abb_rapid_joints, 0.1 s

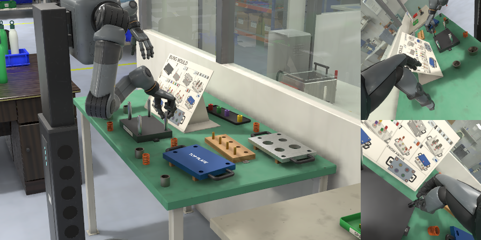R joints -19 18 -57 117 -37 -69 56, 339 -19 99, 4 -1 -100, 100 5 4, 6, tips 17 37 123, 25 60 124, 6 58 125, -14 43 56. L joints -4 59 21 93 97 -99 -75, 420 499 253, -1 -1 -100, -26 96 -1, 96, tips 17 13 122, 29 -106 123, 6 -107 125, -18 -107 121. Torso joints 821. Base. Camera -492 -2001 828, 39 86 -33, 91 -42 -1
T_ROB_R: MoveAbsJ [-18.8,17.6,-57.5,117.5,-37.3,-68.6,55.6], vmax, fine, tool0;
T_ROB_R: g_MoveTo 5.9;
T_ROB_R: Set_thumb [17.1,36.5,123.3];
T_ROB_R: Set_index [24.7,59.9,124.2];
T_ROB_R: Set_middle [5.6,57.9,124.6];
T_ROB_R: Set_ring [-13.5,42.6,56.4];
T_ROB_L: MoveAbsJ [-3.7,59.4,20.7,92.9,97.0,-99.2,-75.3], vmax, fine, tool0;
T_ROB_L: g_MoveTo 96.0;
T_ROB_L: Set_thumb [16.9,12.7,121.9];
T_ROB_L: Set_index [29.1,-106.0,123.5];
T_ROB_L: Set_middle [5.6,-106.9,124.6];
T_ROB_L: Set_ring [-18.0,-107.0,121.0];
Set_torso [820.6];
Set_base [0.0,0.0,0.0];

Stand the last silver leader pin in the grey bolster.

T_ROB_R: MoveAbsJ [-18.8,17.5,-57.5,117.8,-37.3,-68.9,55.3], vmax, fine, tool0;
T_ROB_R: g_MoveTo 6.2;
T_ROB_R: Set_thumb [17.1,35.5,123.3];
T_ROB_R: Set_index [24.7,60.9,124.2];
T_ROB_R: Set_middle [5.6,58.9,124.5];
T_ROB_R: Set_ring [-13.4,42.7,56.4];
